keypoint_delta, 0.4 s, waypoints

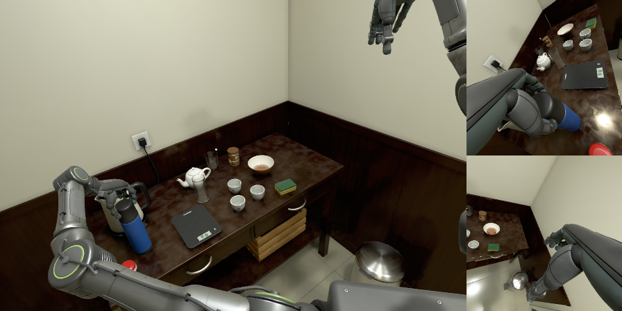R 381 163 747, 0 100 0, 19 0 98, 114, tips 18 -10 148, 25 121 149, 5 122 149, -15 122 145, -33 121 123. L -494 657 727, 0 100 0, -37 0 -93, 64, tips 19 -16 148, 25 -97 149, 5 -98 149, -15 -90 144, -33 -93 130. Camera 904, -6 54 84, 99 11 0

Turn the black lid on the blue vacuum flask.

R495558543507495500468503485t500504500i500498499m500496500r500496500l500497502 L506448501502499514494499486t502462491i499523497m500515498r500503499l500500500
